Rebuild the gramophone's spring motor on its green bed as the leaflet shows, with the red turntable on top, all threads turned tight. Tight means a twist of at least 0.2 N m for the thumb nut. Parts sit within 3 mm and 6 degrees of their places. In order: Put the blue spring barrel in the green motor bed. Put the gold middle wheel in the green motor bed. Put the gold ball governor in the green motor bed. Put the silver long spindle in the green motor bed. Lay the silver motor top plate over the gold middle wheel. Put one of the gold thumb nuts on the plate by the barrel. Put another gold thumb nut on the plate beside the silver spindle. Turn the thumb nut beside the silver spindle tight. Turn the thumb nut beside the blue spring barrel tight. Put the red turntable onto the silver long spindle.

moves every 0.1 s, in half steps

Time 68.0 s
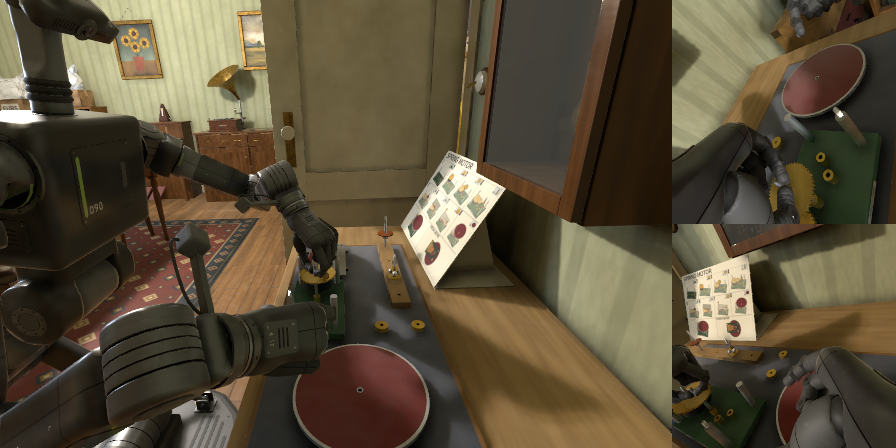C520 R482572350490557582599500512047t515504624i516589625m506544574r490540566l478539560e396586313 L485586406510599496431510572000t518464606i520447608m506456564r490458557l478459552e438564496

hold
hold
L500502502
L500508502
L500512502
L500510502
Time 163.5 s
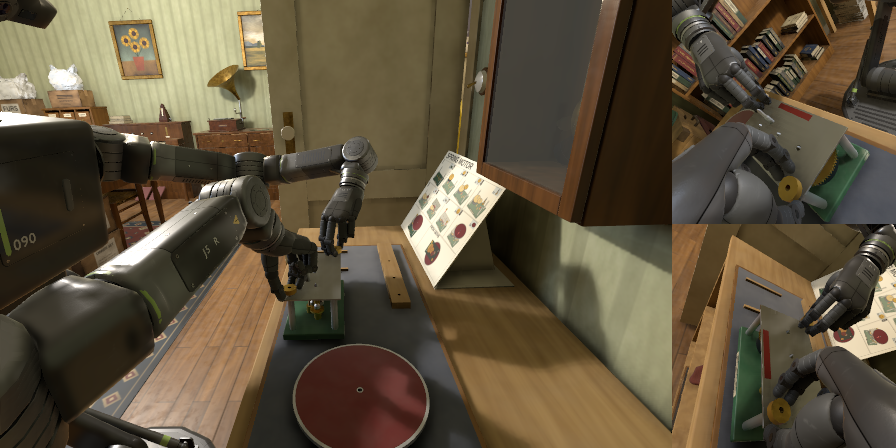C520 R474579384502600504546496589028t515526625i524568625m506568625r490540566l479539559e443541285 L495579426498600495545505589028t515474624i524432625m506432625r490459566l478461559e440544472

hold
hold
R480496508 L516500490500502500500
R468496512 L530500486502502498500
R478498494502498500500 L518498502
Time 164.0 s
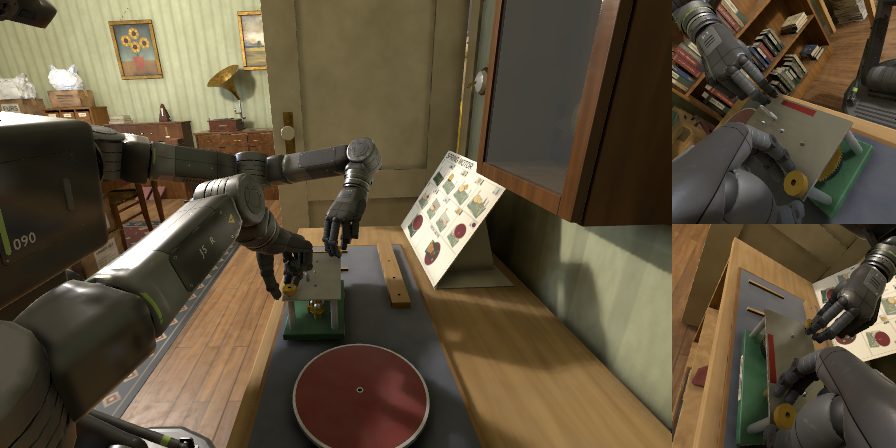C520 R472579385502600504546496589028t515526625i524568625m506568625r490540566l479539559e443542286 L497579425498600495546505589028t515474624i524432625m506432625r490459566l478461559e442542468

R506498470 L490496528
R538498462 L456496536
R560500468 L436498530i500505500e454512564
R558500486i499496500m500492498 L442500512i499506499
R536498508i499492499m500498499 L464498488i500502500m500506499
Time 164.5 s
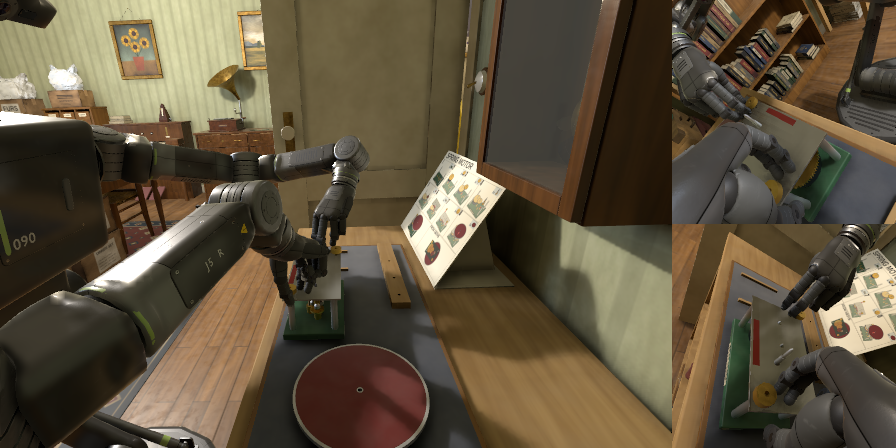C520 R479579380502600504545495589028t515526625i524570625m506568625r490540566l479539559e442542283 L490579430499600497546504589028t515474624i524432625m506431625r490459566l478461559e435544478

R496496530i500498500 L500498464m500502500
R464498540m500501500 L532498456i500499500
R440498538 L556498458i500499500m500499500
R430498526 L566496470
R436498508t506506499 L556496488t494495499
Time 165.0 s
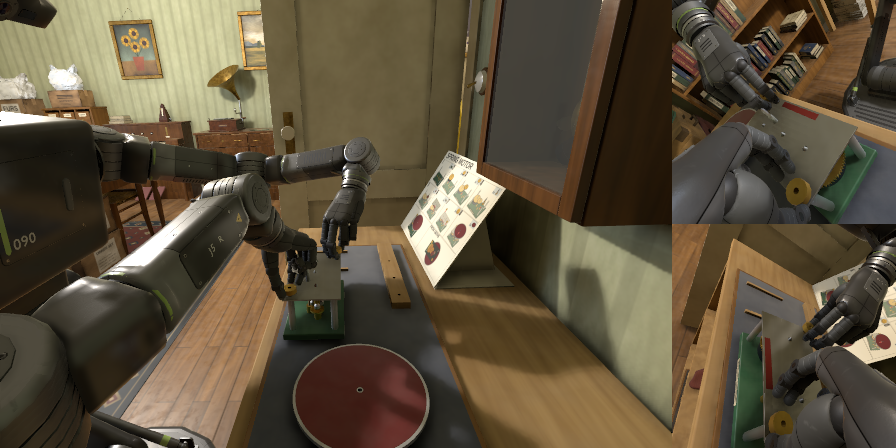C520 R473579387502600504545495589033t511519625i524568625m506568625r490540566l479539559e444543288 L496579423498600496545504589032t520480625i524432625m506432625r490459566l478461559e442542467

R464498486t503505499 L530496512t497496499
R502500466t500501500 L494498532t499499500
R532498458 L464498542
R556498460 L438498540500500500500
R570500466e500486490 L428498532e448516572
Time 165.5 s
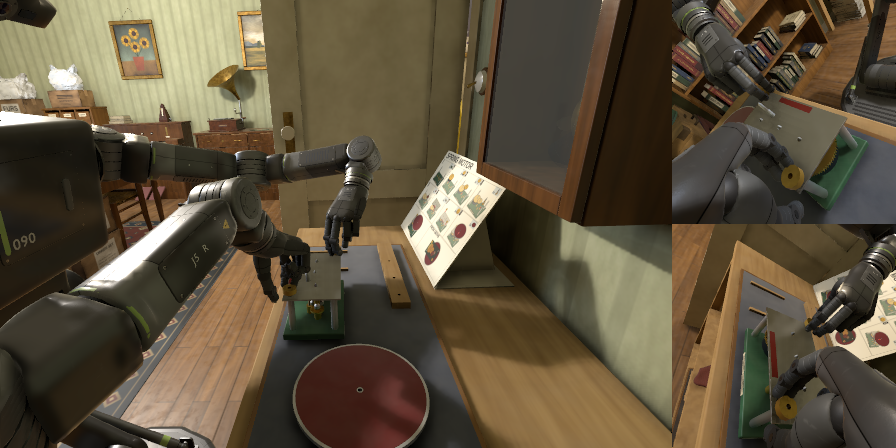C520 R472579382502600505544495589032t515526625i525570626m507575627r490540566l479539559e442543283 L496579428499600496546504589032t515475624i524427626m506429626r490459566l478461559e440543472

R560500486m499491498 L440500512i500507499
R538498508i498492499m500497500 L464498488i500502500m500506498
R498498530i499498500m500499500 L500498464m500502500
R464498540m500501500 L532498456i500499500
R438498538i500501500 L556498458m500499500
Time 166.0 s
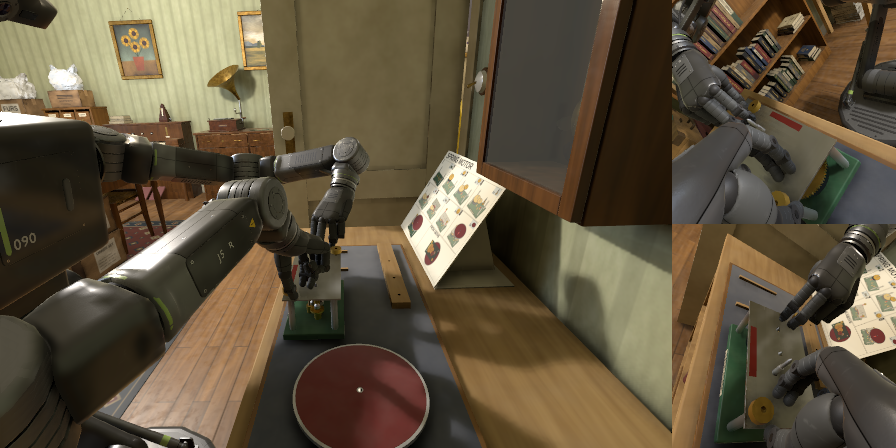C520 R478579385502600504545495589027t514525625i523567626m506567625r490540566l479539559e444541287 L492579425498600496546504589027t516475624i524433625m506433625r490459566l478461559e437544475

R430498526 L566496470
R438498508t507506499 L556496486t494495499
R464498486 L532496510t498496499
R500498466t501501500 L494498532t500499500
R532498458 L462498542
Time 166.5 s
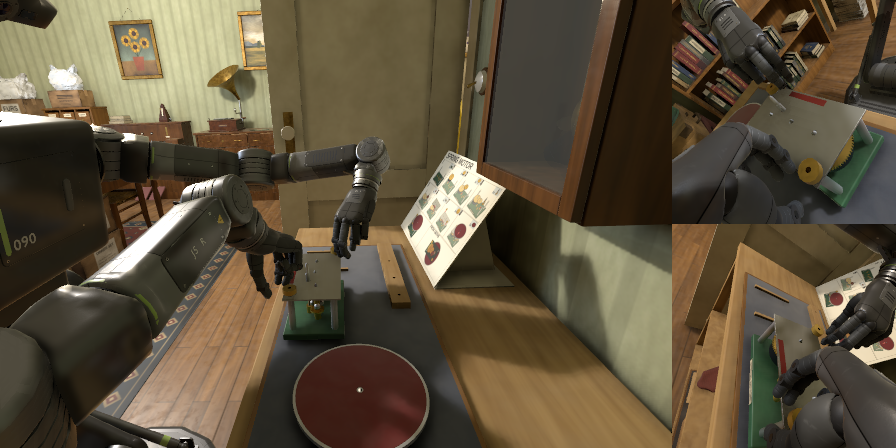C520 R468579385502600504545495589027t516526624i523568626m506568625r490540566l479539559e443543285 L502579424498600496546504589027t515474624i524432625m506432625r490459566l478461559e444541465

R556498460 L438498540
R570498466 L430498532e448516572
R560500486m499491498 L440500512i500506499
R538500508i499492499m500497500 L464498488i500501500m500506499
R498498532m500499500 L500498464m500502500
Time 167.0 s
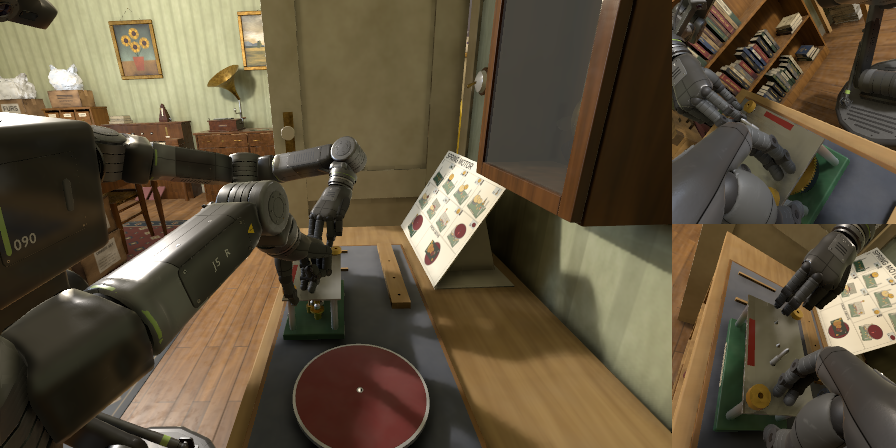C520 R481579381502600504545495589027t515526625i524568626m506567625r490540566l479539559e443542284 L489579429498600496546504589027t515475624i524433625m506432625r490459566l478461559e434545479

R464496540i500499500m500501500e512496526 L532498456
R438496536e508498518 L556498458
R428498526i500501500e502502510 L566496470
R438498510t506506499 L556496486t494495499
R464498484 L532496512
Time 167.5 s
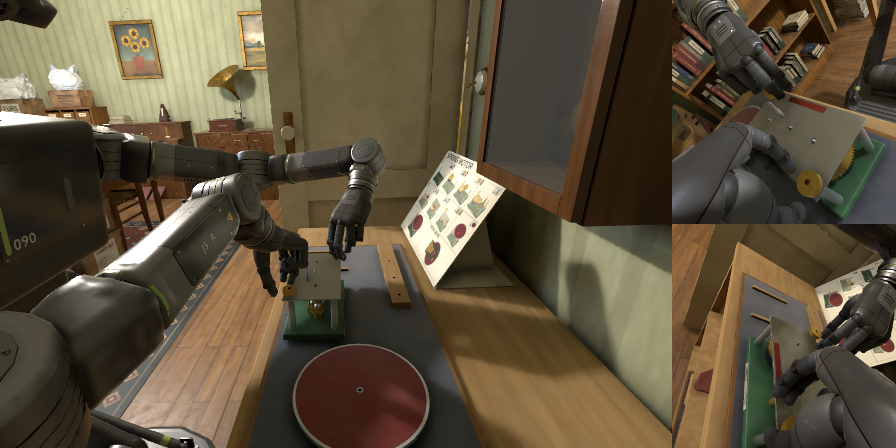C520 R468579388502600504545495589028t515525625i524568626m506568625r490540566l479539559e444542288 L501579422497600496546505589028t515475625i524432625m506432625r490459566l478461559e444541465

R500498464 L494498532
R532498458 L464498542
R558498462t500499500 L438498540
R572500466 L430498532
R560500486m499491498 L440500512i500506499m501503499
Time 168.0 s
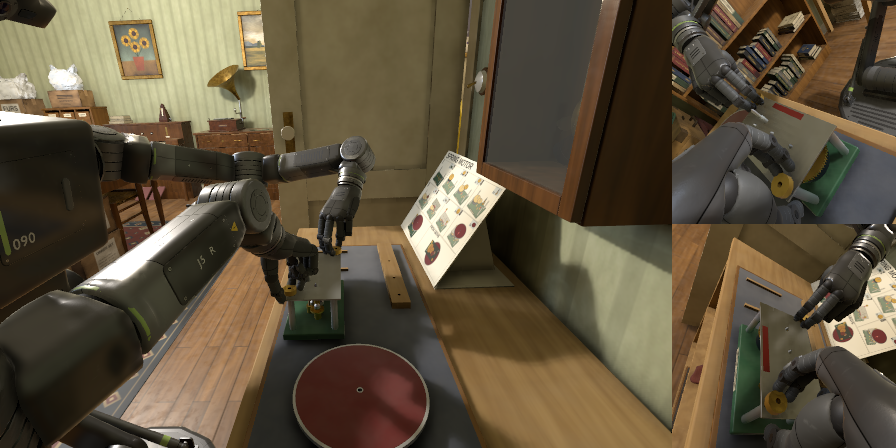C520 R476579381502600505545495589031t515526624i525574626m506570626r490540566l479539559e442541282 L493579430499600496546504589030t515474624i524431625m506427626r490459566l478461559e437544475

R534500506i498492498m500497499 L466498490i500502500m501506498
R488498522i499498499m500499500 L510498474m500501500
R452498520m500501500 L544496474i500499500
R454498512 L540496482
hold
